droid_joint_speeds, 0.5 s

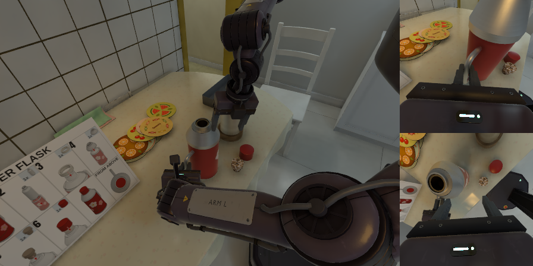R joints 79 21 -97 100 -84 -22 60, 443 -52 268, 17 -8 -98, -93 -34 -13, 76. L joints 49 18 -83 37 -30 41 -155, 570 17 127, 13 -87 -47, -99 -15 0, 11. Torso joints 909. Base. Camera 415 413 689, 17 -70 -70, -98 -20 -4

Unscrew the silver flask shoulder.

[0.49, -0.11, -0.46, -0.61, 0.41, 0.93, 0.86, 0.31, 0.00, 0.02, 0.02, 0.04, -0.01, -0.02, 0.00, 1.00, -0.006, 0.000, 0.000, 0.000]
